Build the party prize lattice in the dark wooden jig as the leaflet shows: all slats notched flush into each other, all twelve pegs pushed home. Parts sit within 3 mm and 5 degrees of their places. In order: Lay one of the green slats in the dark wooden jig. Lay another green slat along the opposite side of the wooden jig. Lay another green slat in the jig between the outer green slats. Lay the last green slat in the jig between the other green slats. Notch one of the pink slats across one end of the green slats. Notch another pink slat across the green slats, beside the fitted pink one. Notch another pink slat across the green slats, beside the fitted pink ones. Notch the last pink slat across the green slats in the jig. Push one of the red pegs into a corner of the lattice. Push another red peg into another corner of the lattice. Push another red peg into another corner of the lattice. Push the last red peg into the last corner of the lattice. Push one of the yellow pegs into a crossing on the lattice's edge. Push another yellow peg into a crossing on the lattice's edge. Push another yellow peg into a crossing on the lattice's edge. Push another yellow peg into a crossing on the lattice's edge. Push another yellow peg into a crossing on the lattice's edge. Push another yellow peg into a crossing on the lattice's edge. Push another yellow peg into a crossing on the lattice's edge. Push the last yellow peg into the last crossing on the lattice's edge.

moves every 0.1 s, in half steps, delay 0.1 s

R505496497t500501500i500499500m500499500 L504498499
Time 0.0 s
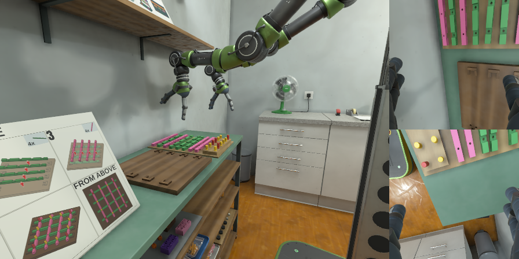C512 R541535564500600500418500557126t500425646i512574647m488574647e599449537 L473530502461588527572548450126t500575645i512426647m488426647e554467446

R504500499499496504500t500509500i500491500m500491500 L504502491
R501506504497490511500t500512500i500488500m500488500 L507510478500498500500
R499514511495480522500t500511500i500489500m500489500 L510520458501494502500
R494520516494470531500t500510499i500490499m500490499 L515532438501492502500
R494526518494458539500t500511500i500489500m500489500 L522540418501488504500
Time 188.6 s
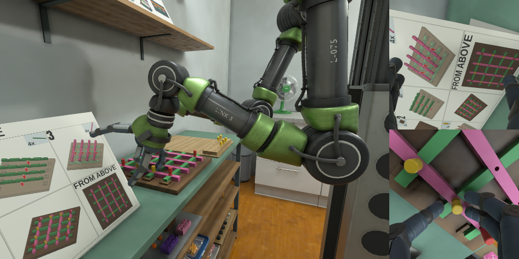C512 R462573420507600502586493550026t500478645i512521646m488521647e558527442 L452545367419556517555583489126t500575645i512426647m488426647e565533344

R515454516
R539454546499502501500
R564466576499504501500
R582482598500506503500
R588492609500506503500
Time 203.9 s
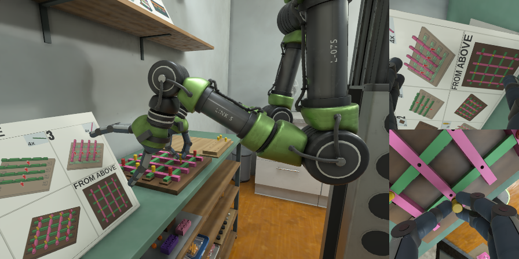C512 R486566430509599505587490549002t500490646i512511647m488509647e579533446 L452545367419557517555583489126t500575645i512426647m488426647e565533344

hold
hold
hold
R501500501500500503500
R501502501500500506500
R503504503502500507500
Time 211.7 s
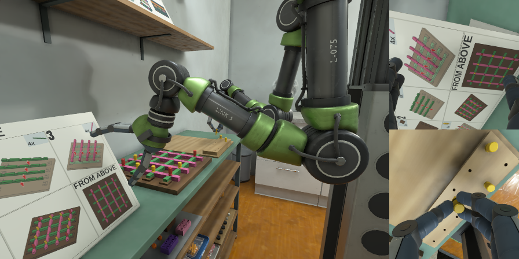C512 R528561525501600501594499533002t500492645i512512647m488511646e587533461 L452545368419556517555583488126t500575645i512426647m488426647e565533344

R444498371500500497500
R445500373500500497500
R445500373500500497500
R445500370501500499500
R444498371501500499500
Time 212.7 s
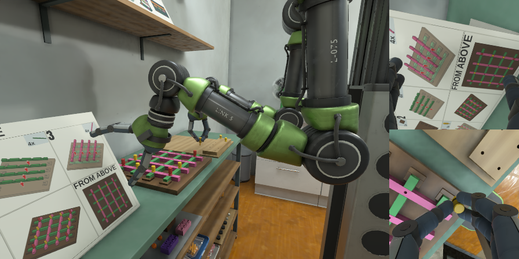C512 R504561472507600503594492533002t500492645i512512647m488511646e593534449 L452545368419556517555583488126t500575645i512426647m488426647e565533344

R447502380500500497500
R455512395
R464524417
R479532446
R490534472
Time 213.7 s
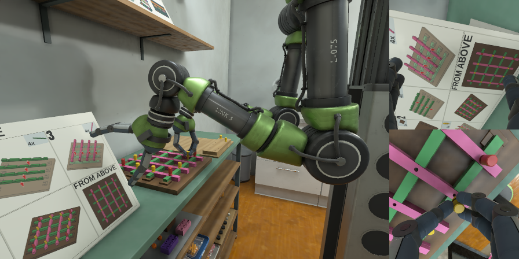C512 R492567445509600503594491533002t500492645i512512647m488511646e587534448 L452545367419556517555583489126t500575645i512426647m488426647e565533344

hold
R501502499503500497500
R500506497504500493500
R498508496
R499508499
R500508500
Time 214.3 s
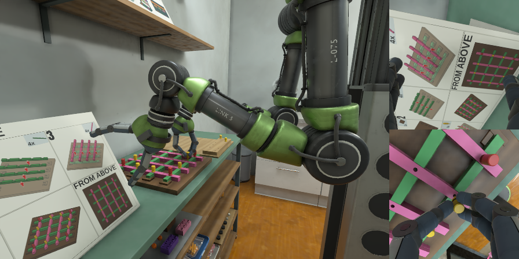C512 R492568445512599505594487533002t500492645i512512647m488511646e585534448 L452545367419556517555583489126t500575645i512426647m488426647e565533344

R503508500
R503510500
R503512500
R503514500
R503514500
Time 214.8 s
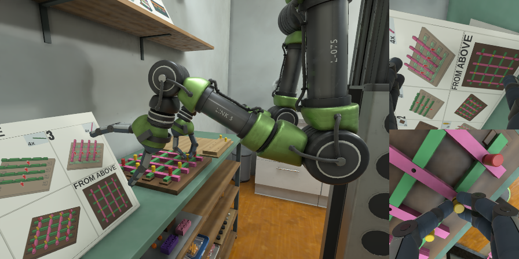C512 R492571445512599505594487533002t500492645i512512647m488511646e585534448 L452545367419556517555583489126t500575645i512426647m488426647e565533344

R501514499
R500512500
R500508500
hold
R503502500
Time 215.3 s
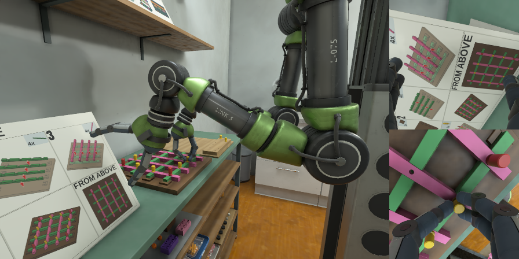C512 R492573445512599505594487533002t500492645i512512647m488511646e586534448 L452545367419556517555583489126t500575645i512426647m488426647e565533344

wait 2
Rt500506497i500495498m500496498
Rt500499499i500500499m500501499
Rt500490500i500507500m500507500
Rt500486500i500509500m500509500
Rt500487500i500509500m500510501
Rt500493501m500506501
Ri500502500
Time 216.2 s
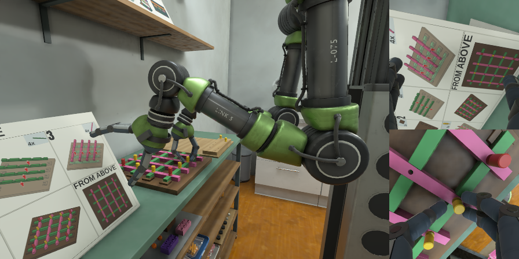C512 R492574445512599505594487533022t500480645i512519646m488519646e586534448 L452545367419557517555583489126t500575645i512426647m488426647e565533344

Rm500500501
R501488501
R501470501m500499500
R511456515
R529454545500502500500
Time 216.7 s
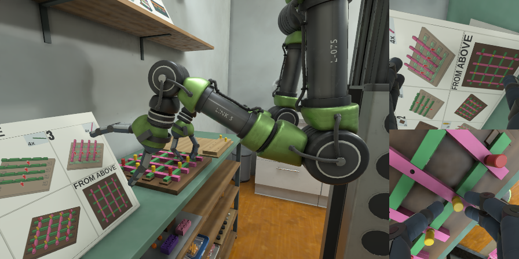C512 R492571445512599505594487533026t500478646i512521646m488521647e586534448 L452545367419556517555583489126t500575645i512426647m488426647e565533344

R549464577500504503500
R564478603499506504500
R573490617499508504500
R574496621499508504500
R576498622499508504500
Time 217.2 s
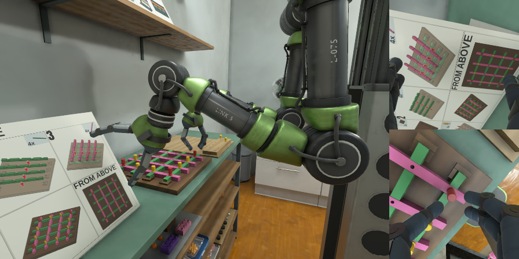C512 R503565463510599503595490529026t500478646i512521646m488521647e593534448 L452545368419556517555583489126t500575645i512426647m488426647e565533344

R576500622500506506500
R576500622500506506500
R576500622502506504500
R576498622500508503500
R577498623500508503500
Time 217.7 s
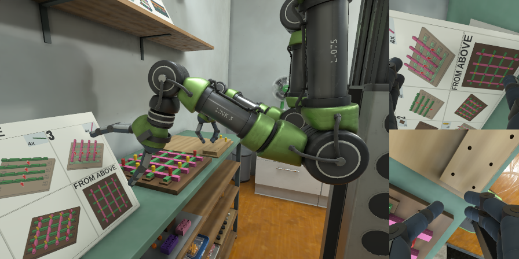C512 R518565489506600502597494525026t500478646i512521646m488521647e599534445 L452545368419556517555583489126t500575645i512426647m488426647e565533344

R576498625499508504500
R576500625499506504500
R575500624500506503500
R574500621500506503500
R571500615500506503500
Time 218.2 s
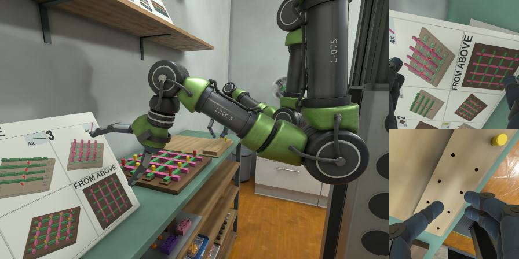C512 R533565514502600500598498520026t500478646i512521646m488521647e595534448 L452545368419556517555583488126t500575645i512426647m488426647e565533344

R565500601500506503500
R551506581500506503500
R537516555
R520520532
hold
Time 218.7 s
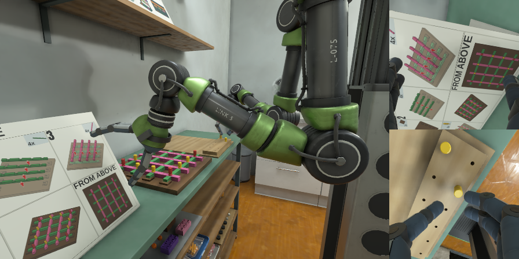C512 R544567532500600499599500516026t500478646i512521646m488521647e591534457 L452545368419556517555583488126t500575645i512426647m488426647e565533344

R504506504
hold
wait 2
R501512499t500506500i500496501m500494500
R501526499
R501534499t500506499i500495500
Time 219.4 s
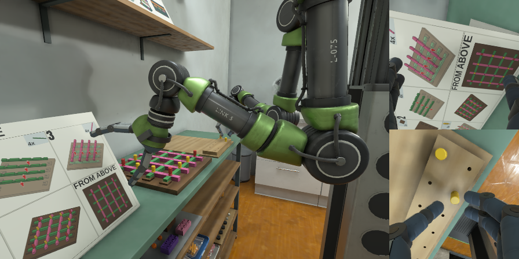C512 R545569534500600500599500516025t500478646i512521646m488520647e591534458 L452545368419556517555583488126t500575645i512426647m488426647e565533344

R500532497t500506500i500494500m500494500
R501520499t500506500i500494500m500494500
Rt500505500i500494500m500494500
Rt500506500i500494500m500494500
R501498499t500501499i500494499m500499499
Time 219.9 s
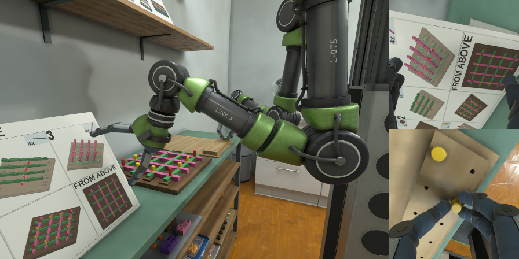C512 R544575533500600500599500516007t500488646i512513647m488511647e591534457 L452545368419556517555583488126t500575645i512426647m488426647e565533344

R501482499i500494499
R498464496t500504498i500498499m500496498
R482444484t500508497i500497498m500493498
R461436468t500509497
R432450447501500499500t500507498
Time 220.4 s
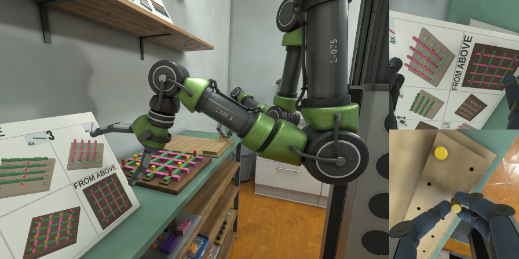C512 R544570533500600500599500516004t500489645i512509647m488510647e591534457 L452545368419556517555583488126t500575645i512426647m488426647e565533344

R410472430501500496500i500496498
R395490419i500495498
R391496415500500497500m500493498
R389498414500500497500t500507497
R388498412t500508497i500494498m500492497
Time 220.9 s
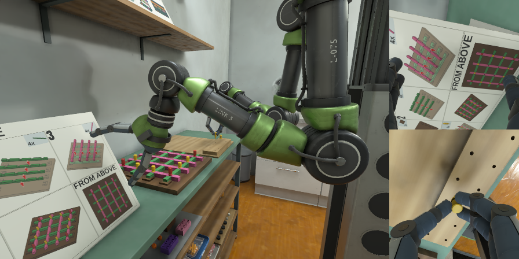C512 R526564520503600501599497516003t500490646i512510646m488510647e589534455 L452545368419557517555582488126t500575645i512426647m488426647e565533344

R388498412501500499500
R388498412501500499500
R388498412500500497500m500491497
R388498412
R388498412500500497500
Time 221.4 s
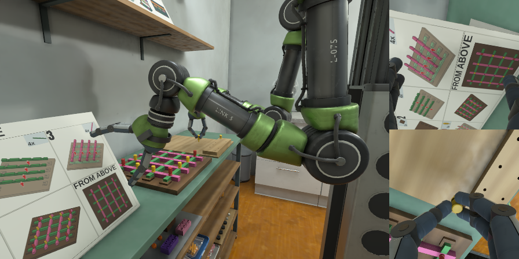C512 R502564502506600501599494516002t500490645i512509646m488510647e583533456 L452545368419556517555583488126t500575645i512426647m488426647e565533344

R389498414
R391498415501500499500
R395498419
R407500427500500500500
R422504438499500499500
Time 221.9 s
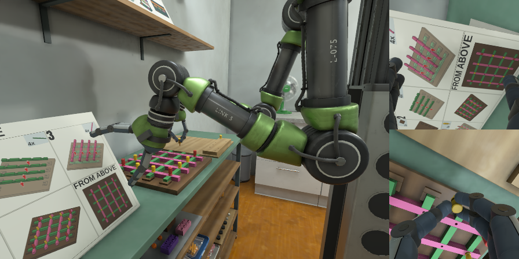C512 R479564485509600502598491516002t500490646i512509646m488509648e569531457 L452545368419557517555583488126t500575645i512426647m488426647e565533344

R445512456
R467518473
R487516488
hold
hold
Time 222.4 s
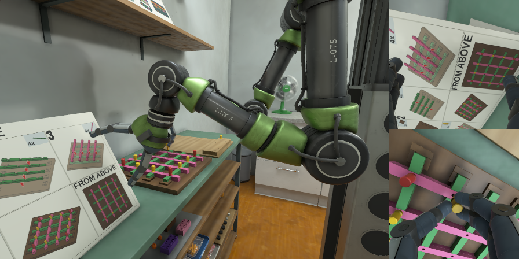C512 R468567476510600501598490516002t500490646i512509646m488509648e561528457 L452545367419557517555583489126t500575645i512426647m488426647e565533344

hold
R503500500
R503502500495500503500
R504506501489500503500
R504506501489500503500
R503506500
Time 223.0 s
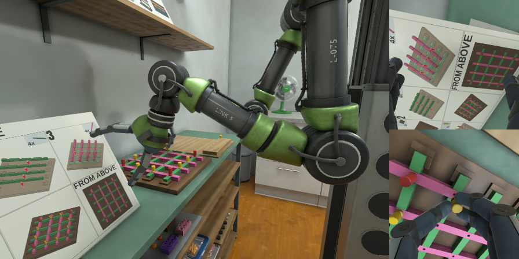C512 R467568476508600499598492516002t500490646i512509646m488509648e562528457 L452545367419557517555583489126t500575645i512426647m488426647e565533344

R501506501
R501508501
R503510500
R501510499
R501512499
